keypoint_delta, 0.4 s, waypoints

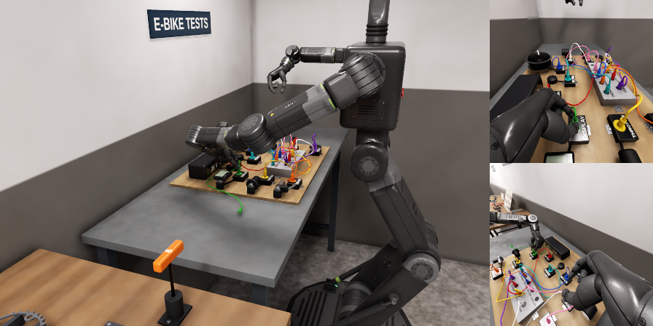R 148 307 1768, 8 82 -57, -99 0 -15, 12, tips 15 28 124, 15 66 125, 6 43 74, -10 40 66, -21 39 59. L -42 531 1387, 59 81 -5, -11 2 -99, 1, tips 16 -35 124, 16 -57 125, 7 -45 63, -10 -43 56, -22 -42 51. Base. Camera 1421, -1 35 94, 100 2 0

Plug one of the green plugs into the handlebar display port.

R500500500t500500500i500500500m500500500r500500499l501500500 L500504499500500504499500495t504468484i507532482m500500500r500501500l501500500 B500500500
